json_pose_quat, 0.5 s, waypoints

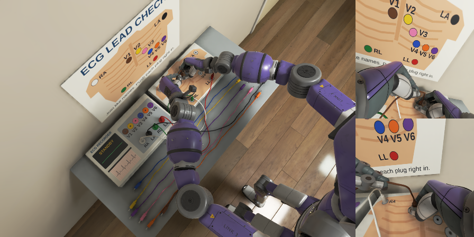R 722 -140 47, 16 61 -78, 97 -24 1, 0, tips 21 40 122, 16 56 124, 7 45 63, -10 43 56. L 707 -91 149, 21 -76 -61, -97 -26 0, 0, tips 15 -39 125, 17 -51 126, 6 -45 62, -10 -43 55. Base. Camera 401 243 1054, 20 -21 -96, -75 -66 -1
{"right": {"position": [0.722, -0.140, 0.047], "rotation": [0.201, -0.741, -0.582, -0.267], "gripper": 0.000, "thumb": [0.021, 0.040, 0.122], "index": [0.016, 0.056, 0.124], "middle": [0.007, 0.045, 0.063], "ring": [-0.010, 0.043, 0.056]}, "left": {"position": [0.707, -0.091, 0.149], "rotation": [0.267, 0.714, -0.546, 0.348], "gripper": 0.000, "thumb": [0.015, -0.039, 0.125], "index": [0.017, -0.051, 0.126], "middle": [0.006, -0.045, 0.062], "ring": [-0.010, -0.043, 0.055]}, "base": [0.000, 0.000, 0.000]}

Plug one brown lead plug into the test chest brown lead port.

{"right": {"position": [0.722, -0.146, 0.055], "rotation": [0.203, -0.744, -0.582, -0.258], "thumb": [0.021, 0.039, 0.122], "index": [0.016, 0.057, 0.124]}, "left": {"position": [0.708, -0.092, 0.150], "thumb": [0.017, -0.060, 0.117], "index": [0.020, -0.033, 0.118], "ring": [-0.010, -0.042, 0.056]}}
